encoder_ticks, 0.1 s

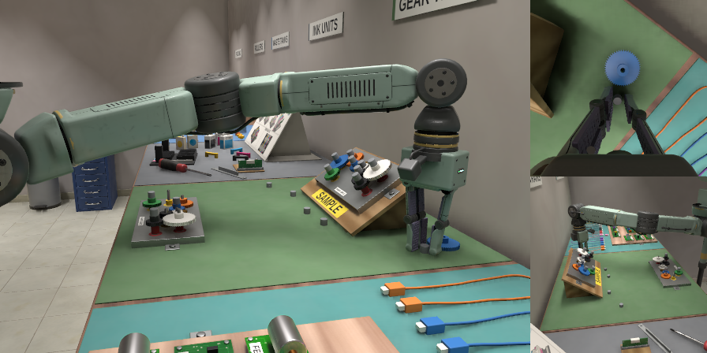R joints -25 101 91 60 79 95 115, 871 -63 843, -1 0 -100, 50 -87 0, 19. Torso joints 567. Base. Camera 484 -638 1102, 21 95 -23, 98 -21 0
1763,3200,3088,2735,2949,3125,3353,19,567,0,0,2048

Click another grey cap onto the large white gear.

1758,3198,3085,2740,2948,3121,3352,0,567,0,0,2048
